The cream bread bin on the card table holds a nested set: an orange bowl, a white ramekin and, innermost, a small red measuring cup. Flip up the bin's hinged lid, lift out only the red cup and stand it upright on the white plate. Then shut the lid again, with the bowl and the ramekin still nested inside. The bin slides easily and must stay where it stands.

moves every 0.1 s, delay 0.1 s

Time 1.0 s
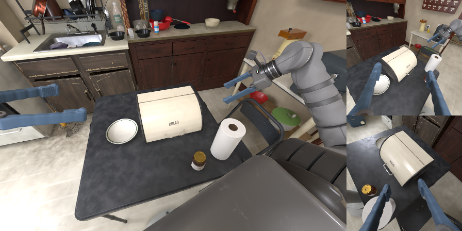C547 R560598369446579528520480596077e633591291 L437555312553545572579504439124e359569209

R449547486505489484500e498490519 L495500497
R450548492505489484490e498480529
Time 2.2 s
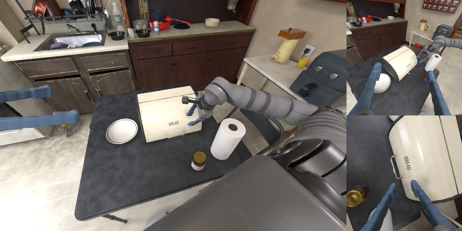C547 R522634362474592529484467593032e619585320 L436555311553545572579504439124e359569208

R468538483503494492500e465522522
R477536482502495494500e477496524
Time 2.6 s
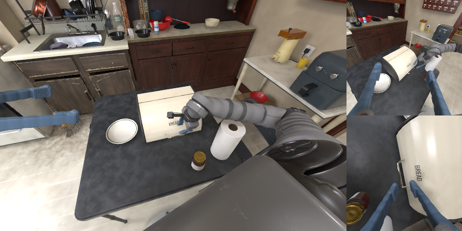C547 R513644357479593530477466591032e610590326 L436555311553545572579504439124e359569208

R495531496500499499497e492485514
R498520499e497491507
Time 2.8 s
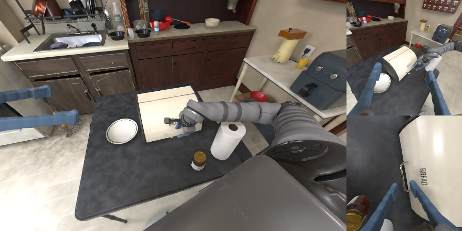C547 R512651356481593531475465590032e607585331 L436555311553545572579504439124e359569208

hold
hold
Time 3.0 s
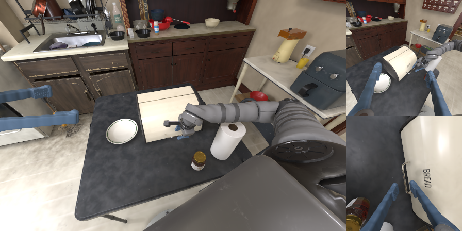C547 R511653356481593530475465590030e607584332 L436555311553545572579504439124e359569208

hold
hold
hold
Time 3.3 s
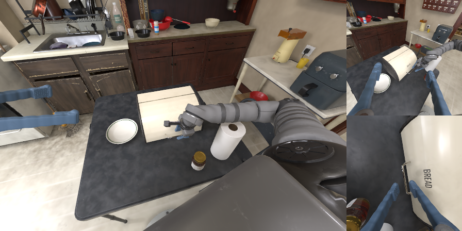C547 R511654356481593530475466591029e607584332 L436555311553545572579504439124e359569208

hold
R498510503500500500497e495501503
R495519506500500500494e491502505
R492527509e488504507
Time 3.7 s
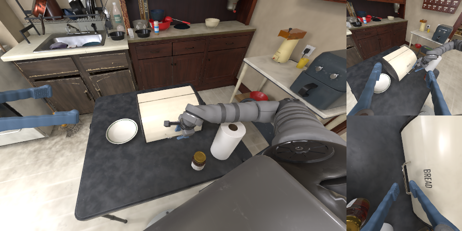C547 R511655356481593530475466591029e606585332 L436555311553545572579504439124e359569208

R492528511e487505507
R493527510500500500494e488506506
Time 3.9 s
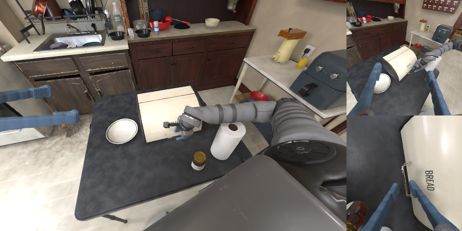C547 R510660357481594530475466591023e604585333 L436555311553545572579504439124e359569208

R494524508500500500489e490505505
R496518505
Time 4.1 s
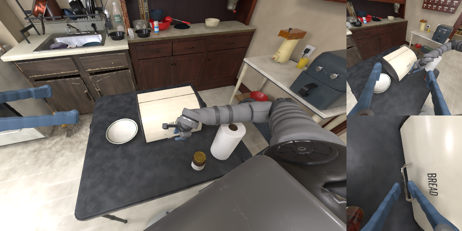C547 R509664359481594530475466591016e602586334 L436555311553545572579504439124e359569208

R497509504
R499496505
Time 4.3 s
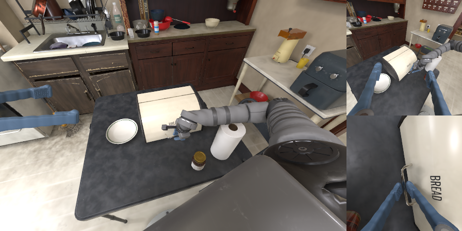C547 R508667360481594530475466591012e601587335 L436555311553545572579504439124e359569208

R498482506
R496466512499500501500
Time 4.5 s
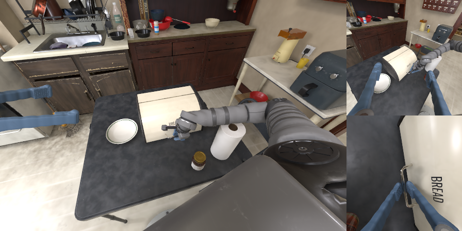C547 R508666361481594530475466591013e601586335 L436555311553545572579504439124e359569208

R494452520
R492445529499500502500
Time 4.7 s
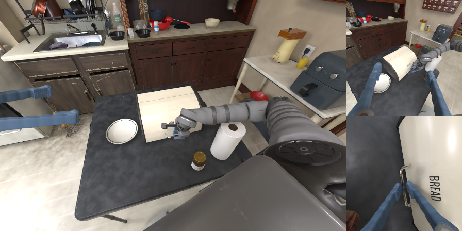C547 R508663361481594529475467591013e601585335 L436554311553545572579504439124e359569208

R490444536500499502500
R488447543500499502500
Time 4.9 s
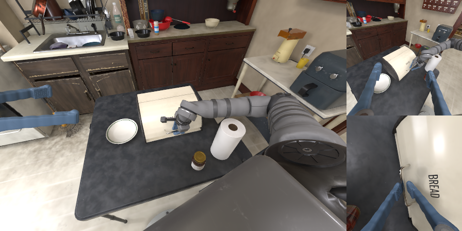C547 R507655364481594528475468591014e601581337 L436554311553545572579504439124e359569208

R486451550501499502500
R485458555501499502500
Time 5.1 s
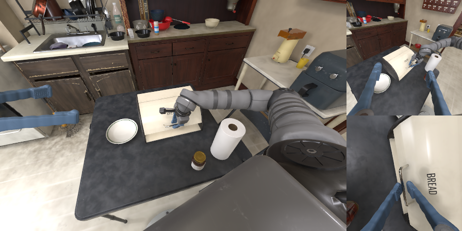C547 R501646370480594526475469592014e596579340 L432557311553545572579504439124e355572207

R484465560501499503500
R483472561
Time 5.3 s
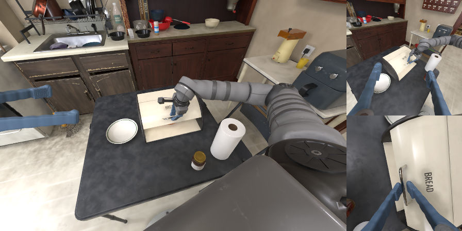C547 R499639380479594527475468591013e593577342 L432557311553545572579504439124e355572207

R484473559499499502500
R484479556499500502500
